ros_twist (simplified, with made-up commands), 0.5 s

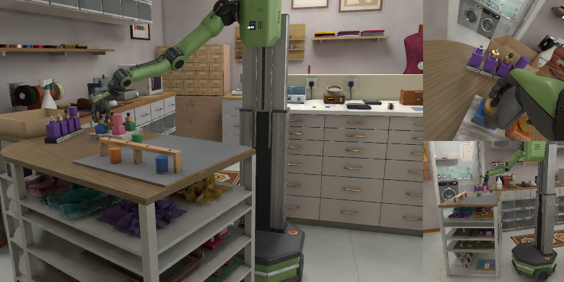R 487 -641 972, 14 -1 -99, -6 -100 0, 36, tips 15 21 124, 24 72 125, 6 72 125, -10 40 66. Base. Camera 1858 389 1260, -91 -33 -24, -33 94 -2

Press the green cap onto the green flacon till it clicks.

twist: {linear: {x: 0.041, y: 0.037, z: 0.108}, angular: {x: -0.07, y: 0.04, z: 0.11}}
gripper: {position: 0.056}
thumb: {thumb_x: 0.001, thumb_y: -0.020, thumb_z: 0.001}
index: {index_x: -0.001, index_y: 0.019, index_z: 0.000}
middle: {middle_x: 0.000, middle_y: 0.020, middle_z: 0.000}
ring: {ring_x: 0.000, ring_y: 0.000, ring_z: 0.000}
cmd_vel: {linear: {x: 0.000, y: 0.000}, angular: {z: 0.000}}
